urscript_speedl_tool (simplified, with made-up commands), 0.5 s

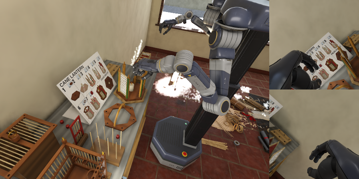R 283 398 1263, -36 93 4, -93 -36 9, 19, tips 15 30 124, 24 64 126, 7 64 125, -10 40 66, -22 39 59. L 64 402 581, -30 93 20, 80 36 -48, 24, tips 15 -27 124, 24 -65 126, 6 -67 125, -10 -40 66, -21 -39 59. Base. Camera 735, 6 65 76, 100 -9 0

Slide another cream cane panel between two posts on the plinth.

right: speedl(in_tool([-0.001, -0.001, 0.001, 0.00, 0.00, 0.00]), a=5)
right: rq_move(204)
right: set_thumb([0.000, 0.000, 0.000])
right: set_index([0.000, 0.000, 0.000])
right: set_middle([0.000, 0.000, 0.000])
right: set_ring([0.000, 0.000, 0.000])
right: set_little([0.000, 0.000, 0.000])
left: speedl(in_tool([0.238, -0.076, 0.076, -0.13, 0.13, 0.39]), a=5)
left: rq_move(220)
left: set_thumb([0.000, -0.007, 0.000])
left: set_index([0.000, 0.006, 0.000])
left: set_middle([0.000, 0.009, 0.000])
left: set_ring([-0.002, 0.002, 0.000])
left: set_little([0.000, 0.000, 0.000])
set_base([0.000, 0.000, 0.000])
